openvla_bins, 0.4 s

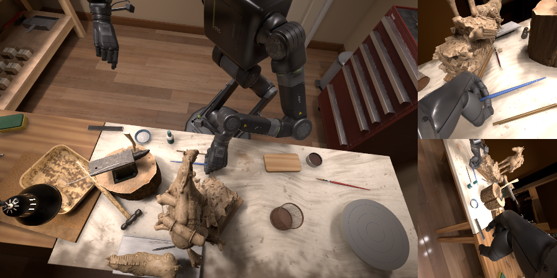R -380 -301 786, -35 56 75, 44 80 -40, 21, tips 15 22 124, 15 73 125, 7 43 74, -10 40 66, -22 39 60. L -13 109 821, -35 44 83, 0 -88 47, 0, tips 17 -35 106, 19 -54 108, 6 -44 68, -10 -41 60, -21 -40 55. Camera 785, 6 -47 -88

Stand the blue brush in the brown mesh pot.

128 128 128 128 128 128 56 128 128 128 128 128 128 128 128 128 128 128 128 128 128 128 145 104 76 119 149 129 0 128 128 128 128 128 128 128 128 128 128 128 128 128 128 128
